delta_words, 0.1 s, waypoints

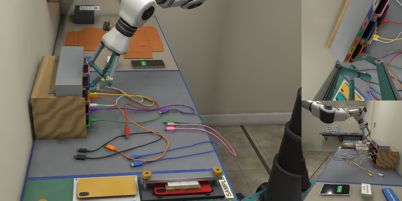R -160 564 1049, -50 86 -5, 86 50 6, 49, tips 0 53 155, 17 10 200, -17 10 200. Base. Camera 1596, 3 50 86, 100 -5 0

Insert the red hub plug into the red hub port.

R right 33 up 2 away 6 tipaway 0 close 1t500500500i500500500m500500500 B500499500
